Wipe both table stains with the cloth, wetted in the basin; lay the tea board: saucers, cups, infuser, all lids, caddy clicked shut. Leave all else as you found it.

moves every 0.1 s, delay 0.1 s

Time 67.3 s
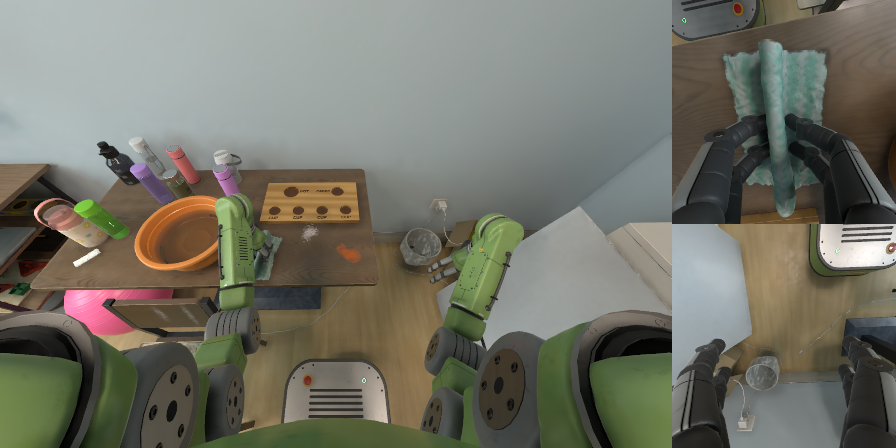C554 R599673324500600500400500500126t518426647i518574647m482574647r482426647e562631260 L432678345500600500402500517007t518507646i518483646m482486646r482513646e446633271 E500553

Lt500496500i500504500m500505500r500495500
Lt500496500i500504500m500504500r500496500
Lt500497500i500504500m500504500r500496500
Lt500499500m500504500r500496500
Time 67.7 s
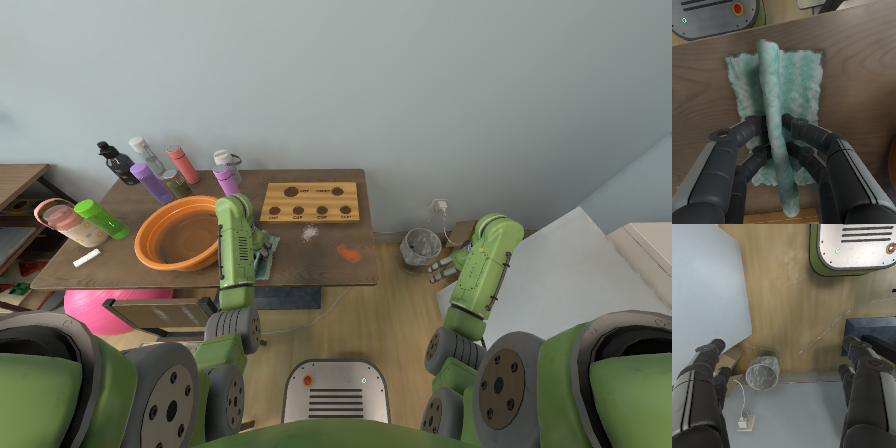C554 R599673324500600500400500500126t518426647i518574647m482574647r482426647e562631260 L432678345500600500402500517000t518503647i518486647m482492647r482508647e446633271 E500553

Lt500501500i500501500m500505500r500495500
Lr500494500
Lt500495498i500507498m500507497r500492497
Lt500485492i500521490m500522488r500478488
Lt500476485i500533480m500534477r500466477
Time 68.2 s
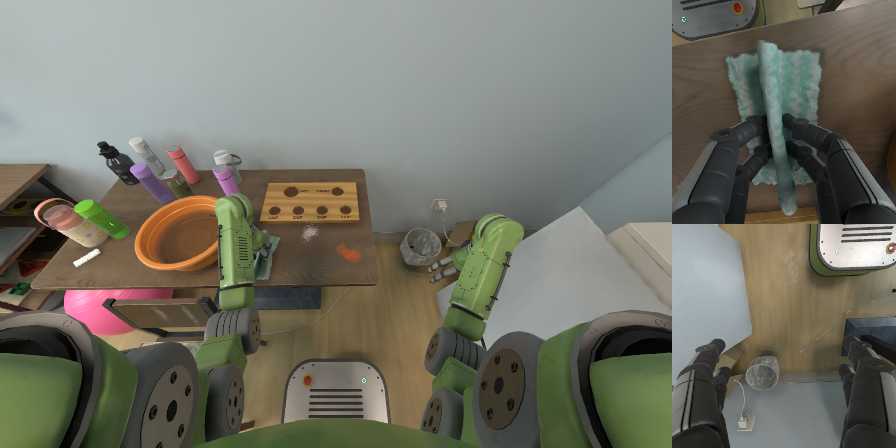C554 R599673324500600500400500500126t518426647i518574647m482574647r482426647e562631260 L432678345500600501402500517000t518503647i518487647m482491647r482507647e446633271 E500553

Lt500474483i500537477m500538474r500463474
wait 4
L500493498
L500482498
L500467500
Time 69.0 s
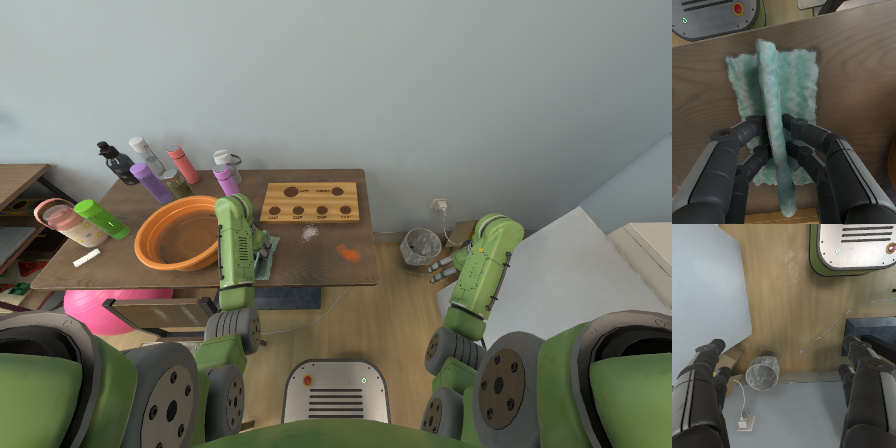C554 R599673324500600500400500500126t518426647i518574647m482574647r482426647e562631259 L432677345500600500402500517000t518502646i518487646m482492647r482507647e446633271 E500553

L501457501
R500499499 L505451506500499500500
L509450512500498500500
L511451517500496500500
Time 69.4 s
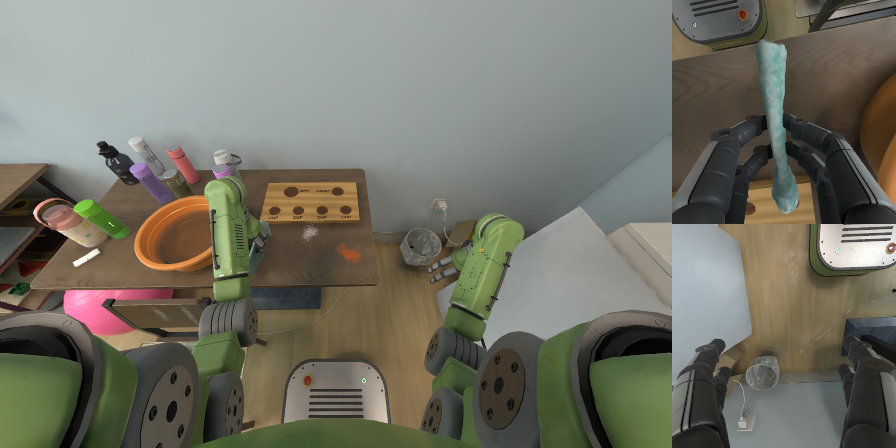C554 R599673324500600500400500500126t518426647i518574647m482574647r482426647e562631259 L433660346500600501401500517000t518502646i518487646m482492647r482507647e446624274 E500553

L511453520500494500500
L505453522500493500500
L497456522500493500500
L479466518500493500500
